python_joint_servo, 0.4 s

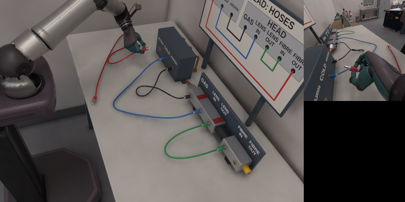R joints -25 69 28 63 110 -98 20, 598 204 99, 60 -35 -72, -50 -87 1, 3, tips 18 33 106, 18 57 108, 6 45 63, -10 43 56, -22 42 51. Torso joints 745. Base. Camera 190 -749 874, 31 60 -74, 93 -36 9
arm.servo_j([-0.438, 1.203, 0.497, 1.093, 1.920, -1.712, 0.356])
arm.gripper.move(0.003)
arm.move_thumb(0.018, 0.033, 0.106)
arm.move_index(0.018, 0.057, 0.108)
arm.move_middle(0.006, 0.045, 0.063)
arm.move_ring(-0.010, 0.043, 0.056)
arm.move_little(-0.022, 0.042, 0.051)
torso.move(0.745)
base.move(0.000, 0.000, 0.000)

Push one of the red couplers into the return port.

arm.servo_j([-0.439, 1.244, 0.537, 1.056, 1.837, -1.562, 0.091])
arm.gripper.move(0.000)
arm.move_thumb(0.019, 0.050, 0.097)
arm.move_index(0.022, 0.041, 0.097)
arm.move_ring(-0.010, 0.044, 0.056)
base.move(0.000, 0.000, -0.001)
